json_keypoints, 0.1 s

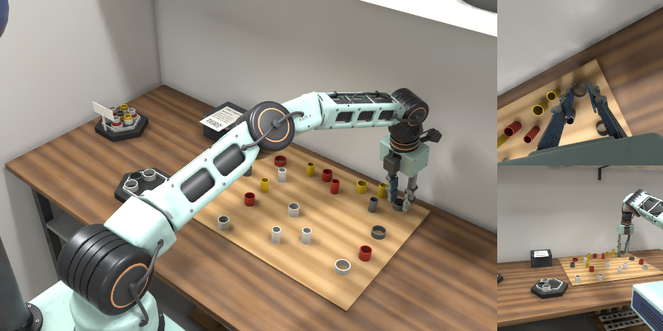R 759 -153 46, 18 -4 -98, -20 -98 0, 33. Base. Camera -261 -518 907, 61 51 -60, 65 -76 1
{"arm": {"points": [736.9, -148.6, 163.7, 764.3, -127.4, 45.9, 753.8, -178.9, 45.9]}, "base": [0.0, 0.0, 0.000]}

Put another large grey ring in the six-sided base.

{"arm": {"points": [727.0, -135.1, 195.7, 752.6, -114.3, 77.9, 746.3, -162.1, 77.9]}, "base": [0.0, -0.1, 0.000]}
